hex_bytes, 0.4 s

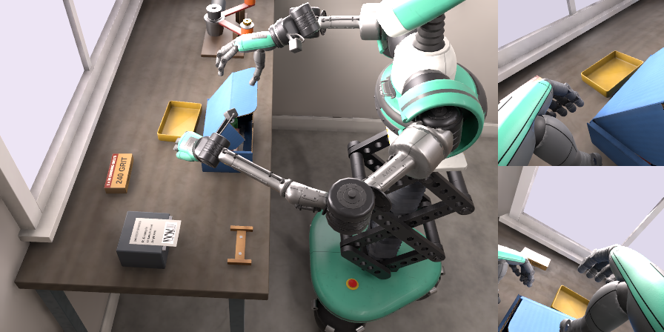R -24 764 993, -35 93 -12, -94 -34 9, 70, tips 15 4 124, 21 89 125, 4 90 125, -12 90 121, -27 88 109. L -120 949 899, 18 89 43, 86 7 -51, 70, tips 15 -5 124, 21 -89 125, 4 -89 125, -13 -90 122, -27 -89 109. Base. Camera 1905, 1 75 66, 100 -1 0

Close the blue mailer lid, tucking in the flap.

7E27D68A38348027D845880080080080080080080080080080080080080080080082380F87582F7E17C3462800800800800800800800800800800800800800800800800800800
